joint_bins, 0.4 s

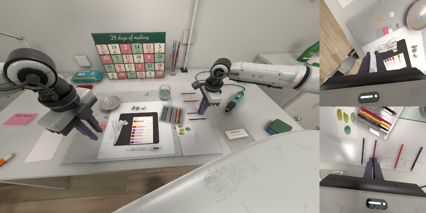R joints 80 76 -91 111 -96 81 -35, 395 -381 17, 0 0 -100, 95 -32 0, 4. L joints 96 36 -90 112 -84 91 -50, 404 118 118, 0 0 -100, 81 -59 0, 20. Torso joints 265. Base. Head -22 49. Camera 142 -30 482, 61 -25 -75, -38 -92 0

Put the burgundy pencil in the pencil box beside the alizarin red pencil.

138 122 136 131 135 145 112 1 128 128 128 128 128 128 128 39 128 128 128 128 128 128
